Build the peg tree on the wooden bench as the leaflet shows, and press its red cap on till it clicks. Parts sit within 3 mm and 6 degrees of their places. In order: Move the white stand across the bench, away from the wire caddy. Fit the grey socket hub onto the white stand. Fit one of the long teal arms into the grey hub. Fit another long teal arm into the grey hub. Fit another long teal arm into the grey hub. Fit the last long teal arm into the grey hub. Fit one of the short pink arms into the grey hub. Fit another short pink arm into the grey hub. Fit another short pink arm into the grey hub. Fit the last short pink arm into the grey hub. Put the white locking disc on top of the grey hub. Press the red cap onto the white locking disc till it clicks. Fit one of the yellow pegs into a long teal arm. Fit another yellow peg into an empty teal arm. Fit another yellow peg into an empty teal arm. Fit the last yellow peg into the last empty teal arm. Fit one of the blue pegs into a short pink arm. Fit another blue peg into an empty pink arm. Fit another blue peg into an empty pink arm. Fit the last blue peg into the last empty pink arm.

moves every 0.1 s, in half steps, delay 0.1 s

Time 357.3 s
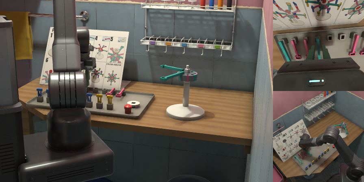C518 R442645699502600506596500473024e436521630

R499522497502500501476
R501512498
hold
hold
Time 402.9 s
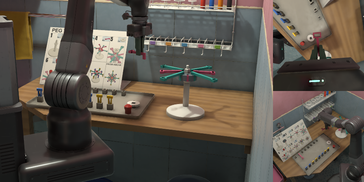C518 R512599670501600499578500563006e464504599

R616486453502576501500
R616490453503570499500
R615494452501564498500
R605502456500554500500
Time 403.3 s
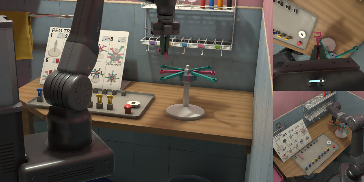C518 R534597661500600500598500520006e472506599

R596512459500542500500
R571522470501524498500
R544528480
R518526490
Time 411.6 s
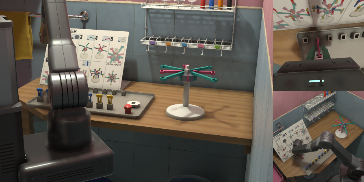C518 R420645705501600506596500473024e425526632

R501512498
hold
hold
hold
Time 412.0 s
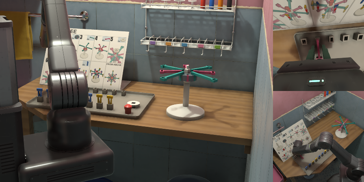C518 R420648705502600506596500473016e424527633

hold
hold
R501496498
R501490498
R501474498
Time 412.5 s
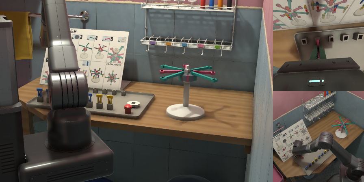C518 R420647705502600506596500473006e424527633

R502456497
R512432491
R529412482500498500500
R554408467
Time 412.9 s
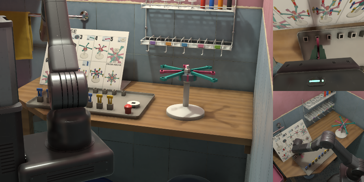C518 R421639705502600506596500473006e426522628

R574414453498498499500
R588424445497496501500
R597434442497496501500
R604444438498496499500
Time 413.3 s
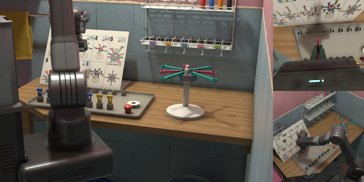C518 R436620696501600506597500476006e436511615

R605450437498494499500
R606456435498494499500
R608460436497494498500
R609464434497494498500
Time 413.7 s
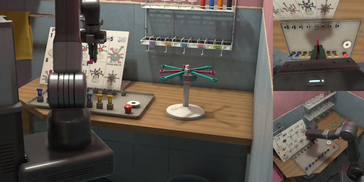C518 R458609683500600505598501479006e446503601

R610468433497494501500
R610470433497494501500
R610472433497494498500
R612476434497494498500
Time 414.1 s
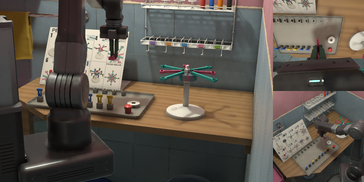C518 R485601667500600503599501485006e454499588

R613480432498494499500
R613482432498496499500
R613484432497496498500
R613488432497494498500
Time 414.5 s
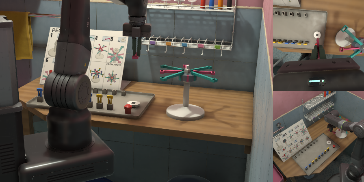C518 R509596653500600502599501488006e460498584

R613492432498494499500
R614496433498496499500
R614502433498496499500
R608510436
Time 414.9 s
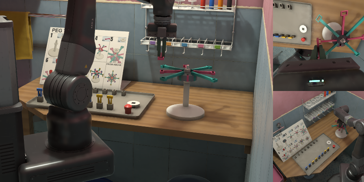C518 R533595638499600501600501492006e469500584

R596518443498498499500
R571530459
R544536473
R520530486499500497500
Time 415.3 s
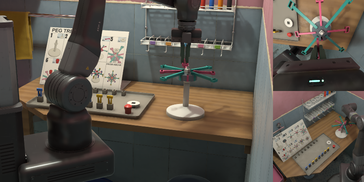C518 R551600628499600500600501494006e479503586

R505522496
R498514499
R498510499
hold
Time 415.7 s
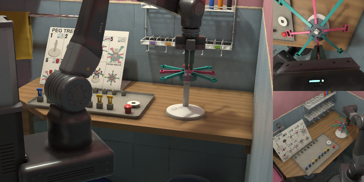C518 R552604627500600500600500494006e480504587

hold
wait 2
R498500499
R497500498
hold
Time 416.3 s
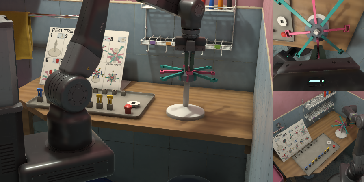C518 R552605627500600500600500494006e480504587

hold
R498498499
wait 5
R498500499
R498502499
R498506499
R498508499
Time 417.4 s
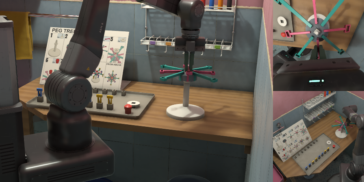C518 R552605627500600500600500494006e480504587

R498510496
R498510496
R498510499
R498510499
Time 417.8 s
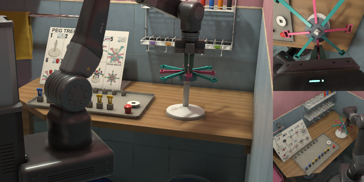C518 R552608627500600500600500494006e481504588

R498510499
R498510499
R498508499
hold
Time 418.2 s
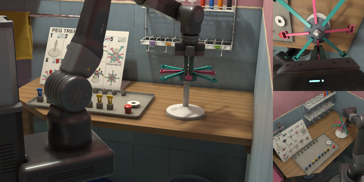C518 R552610627500600500600500494006e482505589

hold
R498500499501500498518
hold
hold
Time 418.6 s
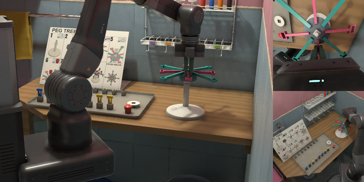C518 R552611627500600500600500494006e482505589

hold
R499498497
R499488497
R498474499500500500503
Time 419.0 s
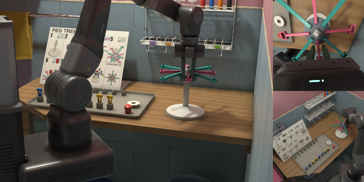C518 R552611627501600500600500494024e482505589

R487454506
R470438515500498500511
R443440529
R420452545500498500511
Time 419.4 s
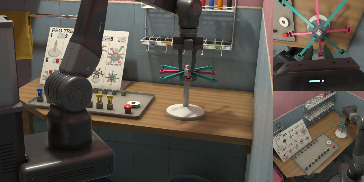C518 R548600629501600501600499494038e474501585

R404474557
R398496558499498502511
R399520556
R403538554502498501508
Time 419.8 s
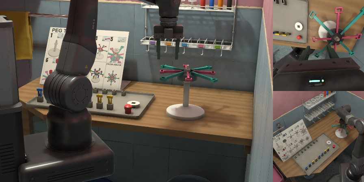C518 R527596641501600500600499496060e464499584

R412558550502496501500
R421574546
R433590539
R445600530502498501500
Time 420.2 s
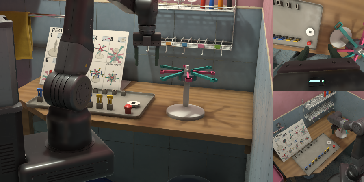C518 R509610652501600500600499497068e462501592

R459606522
R472608516500498500500
R483598509
R491582504
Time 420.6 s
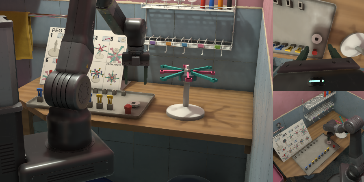C518 R501633657500600499600500499068e465508607

R496560500
R497540498
R499520497
hold
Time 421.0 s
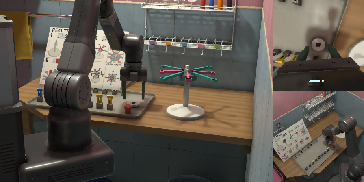C518 R500645657500600500600500499068e467511613

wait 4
R501498498
hold
hold
R499510497
R499520497
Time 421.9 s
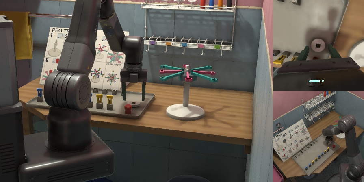C518 R500645657500600500600500499068e467512615

R499522497
R499518497502500501474
R499510497
R499502497500500500500
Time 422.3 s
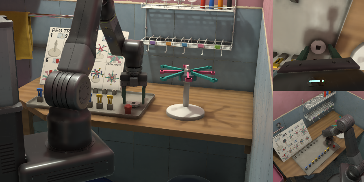C518 R500650657500600500600500499068e468514617

hold
hold
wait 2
R501496498
R501492498
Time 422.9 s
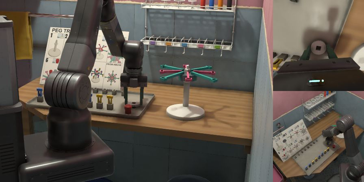C518 R500650657500600500600500499052e468514617

R499484497
R499472497
R501446498500504500500
R504418498500508500500
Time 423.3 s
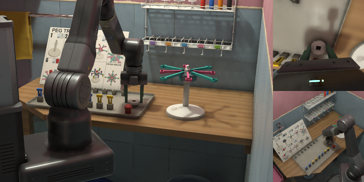C518 R500646657500600500600500499052e467511612

R511396493500514500500
R520386491500520500500
R530386488500524500500
R542390483499526502500
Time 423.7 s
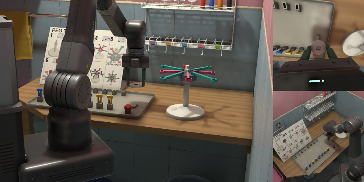C518 R503623656500600500599500486052e463503597

R559398479499528502500
R570408476500528500500
R585424471498528499500
R596438468498528499500
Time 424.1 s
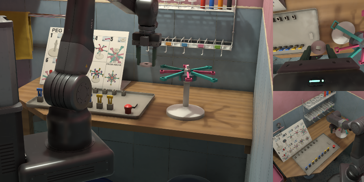C518 R514604653499600501595501469052e463500589

R605456465500526500500
R608472464500524500500
R603490464498518499500
R591506468499514497500
